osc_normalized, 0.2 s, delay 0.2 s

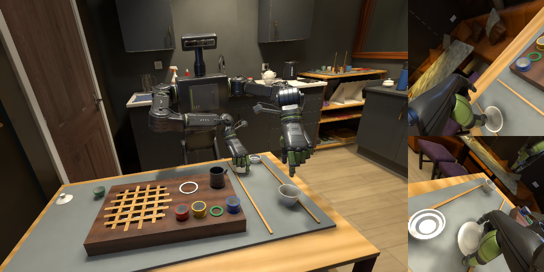R 433 88 31, 0 1 -100, 96 26 0, 56, tips 15 -2 125, 15 93 126, 7 44 72, -10 40 64, -21 40 57. L 696 145 179, -1 0 -100, -96 26 1, 38, tips 15 -10 124, 15 -83 126, 6 -43 74, -10 -40 66, -21 -39 60. Base. Camera 1191 -202 536, -91 15 -39, 20 98 -7

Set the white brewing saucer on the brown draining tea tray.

[0.001, 0.000, 0.065, 0.000, 0.000, 0.000, 0.15, 0.000, 0.000, 0.000, 0.000, 0.000, 0.000, 0.000, 0.000, -0.008, 0.000, -0.001, -0.008, 0.005, 0.007, -0.010, 0.000, 0.000, 0.000, 0.000, 0.000, 0.000, 0.19, 0.000, 0.000, 0.000, 0.000, 0.000, 0.000, 0.000, 0.000, 0.000, 0.000, 0.000, 0.000, 0.000, 0.000, 0.000, 0.000, 0.000, 0.000]
